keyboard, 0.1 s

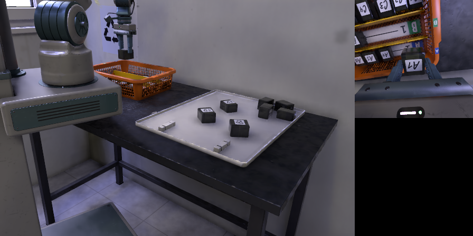R -241 225 1385, 1 100 -1, -76 1 65, 51. Base. Camera 379, 1 38 92, 100 -3 0

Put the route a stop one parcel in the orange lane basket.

> a1 f15 w1 q1 x4
